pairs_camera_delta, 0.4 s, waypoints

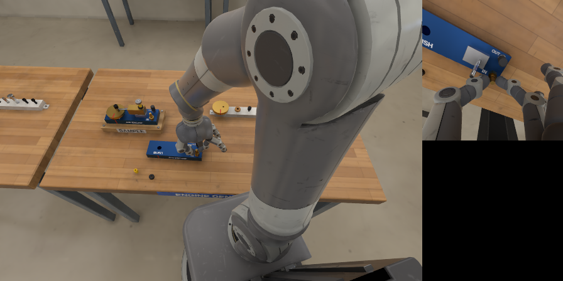R -53 32 750, 0 54 84, 94 -30 19, 10, tips 0 -18 176, 30 94 176, 0 16 178, -30 95 177. Base. Camera 720, 0 -53 -85

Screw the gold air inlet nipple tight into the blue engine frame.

position x=+0 y=+0 z=+0 rotation rx=+0.0 ry=-23.5 rz=-37.1 grip=+1 thumb thumb_x=+0 thumb_y=+0 thumb_z=+0 index index_x=+0 index_y=+0 index_z=+0 middle middle_x=+0 middle_y=+0 middle_z=+0 ring ring_x=+0 ring_y=+0 ring_z=+0
